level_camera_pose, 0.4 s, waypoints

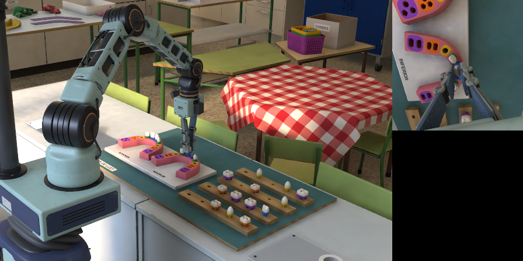R -8 793 1853, 0 100 0, 59 0 81, 13. Base. Camera 882, 1 37 93, 100 -2 0
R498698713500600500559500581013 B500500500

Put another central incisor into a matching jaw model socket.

R498701713500600500559500581008
